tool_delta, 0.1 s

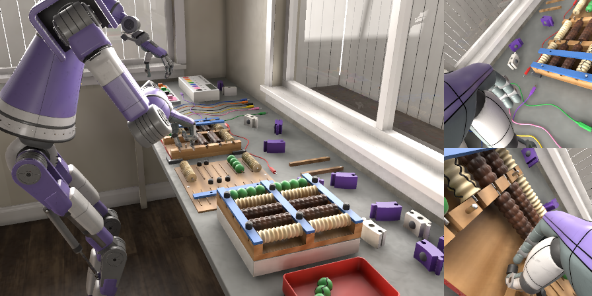R -128 582 1379, 13 94 -32, 93 0 36, 7, tips 15 30 125, 15 63 126, 6 43 74, -10 40 66. L -266 415 1755, 0 100 0, -98 0 20, 61, tips 15 -9 124, 21 -85 125, 4 -85 125, -12 -85 122. Base. Camera 611, 0 39 92, 100 1 0

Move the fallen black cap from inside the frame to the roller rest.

R501500504500500500493t500505500i501492500m500500500r500499500 L500500500500500500501t500501500i500500500m500499499r500501501
